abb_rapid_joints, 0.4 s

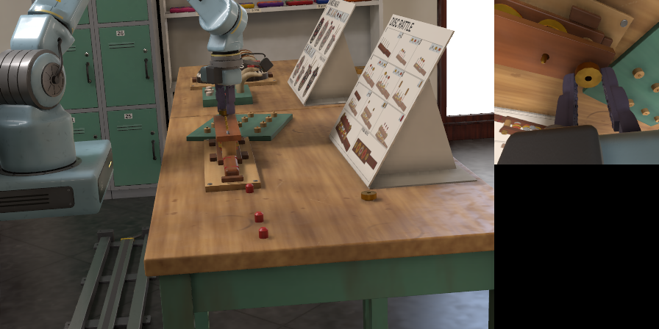R joints -60 40 -57 123 36 52 105, 452 126 89, 0 0 -100, -51 86 0, 24. Torso joints 504. Base. Camera 386 -1626 405, 5 97 -25, 100 -7 -6
MoveAbsJ [-60.2,39.7,-57.2,123.4,36.5,52.0,105.2], vmax, fine, tool0;
g_MoveTo 24.4;
Set_torso [504.5];
Set_base [0.0,0.0,0.0];

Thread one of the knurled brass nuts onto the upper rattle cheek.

MoveAbsJ [-67.5,47.8,-69.8,125.2,43.3,62.4,139.9], vmax, fine, tool0;
g_MoveTo 0.3;
Set_base [0.0,0.2,0.0];
